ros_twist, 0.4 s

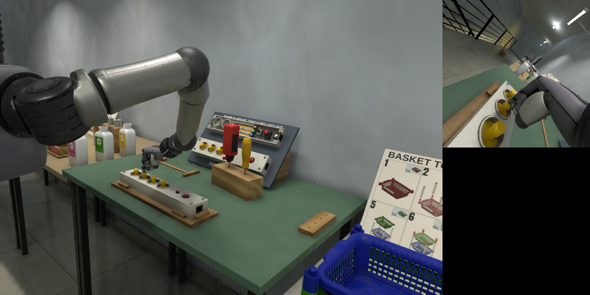R 485 -9 76, -1 36 -93, 19 92 35, 0, tips 18 37 68, 14 41 105, 5 37 63, -8 34 55. Base. Camera -307 -666 433, 87 42 -26, 45 -89 5

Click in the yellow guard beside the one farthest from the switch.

twist: {linear: {x: -0.001, y: 0.000, z: -0.005}, angular: {x: 0.00, y: 0.00, z: 0.00}}
gripper: {position: 0.000}
thumb: {thumb_x: 0.000, thumb_y: 0.000, thumb_z: 0.000}
index: {index_x: 0.000, index_y: 0.000, index_z: 0.000}
middle: {middle_x: 0.000, middle_y: 0.000, middle_z: 0.000}
ring: {ring_x: 0.000, ring_y: 0.000, ring_z: 0.000}
cmd_vel: {linear: {x: 0.000, y: 0.000}, angular: {z: 0.000}}
